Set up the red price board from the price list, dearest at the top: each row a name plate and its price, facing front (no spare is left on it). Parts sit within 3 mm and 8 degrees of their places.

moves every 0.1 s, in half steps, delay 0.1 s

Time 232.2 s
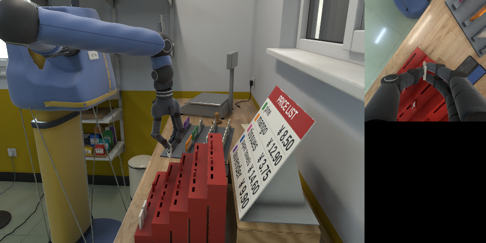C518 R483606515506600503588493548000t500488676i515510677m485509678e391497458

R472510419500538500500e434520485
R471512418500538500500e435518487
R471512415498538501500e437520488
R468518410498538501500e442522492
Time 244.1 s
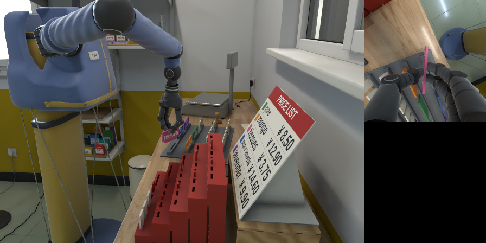C518 R484614581495600505423493563000t500488676i515510677m485510678e445491487

R493488467498536501500
R493488467498538501500e459498468
R493488467500538500500
R491490468500536500500
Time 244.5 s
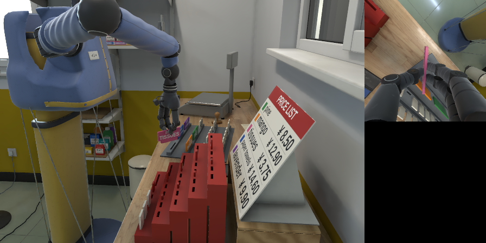C518 R482612573496600506444493582000t500488676i515510677m485510678e436491480

R491490468498536501500
R494490469498538501500
R495492471500538500500
R492492470500538500500e457504474
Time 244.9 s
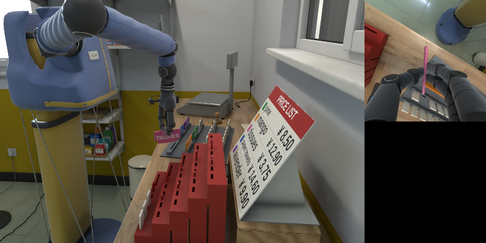C518 R481610565498600506469493595000t500488676i515510677m485510678e428492474

R492492470500538500500e459502477
R494492469500538500500
R492494470500536500500
R495494471498536501500
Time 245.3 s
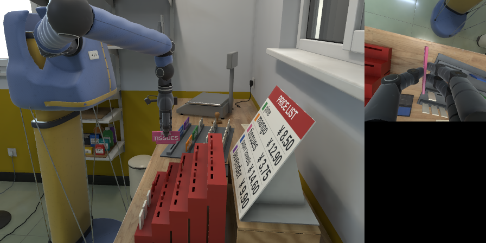C518 R479609558500600507497493600000t500488676i515510677m485510678e419493469

R495496471498538501500
R495496471499538498500
R492496470499538498500e459508482
R490496471500538500500e459506482
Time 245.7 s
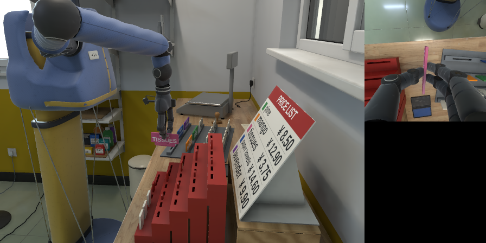C518 R478609551502600507525493596000t500488676i515510677m485510678e412495466

R493496472500536500500e464504486
R494496469498536501500
R494496469498538501500
R492498470500538500500
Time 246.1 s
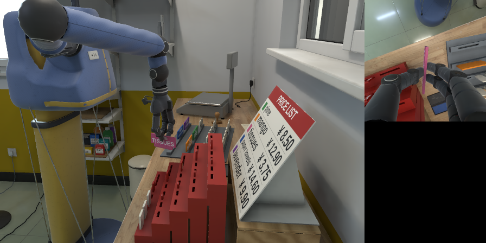C518 R477608544503600506551493586000t500488676i515510677m485510678e405495463

R492500470500538500500
R494502469500538500500
R494502469500538500500
R494502469497536499500e468504489
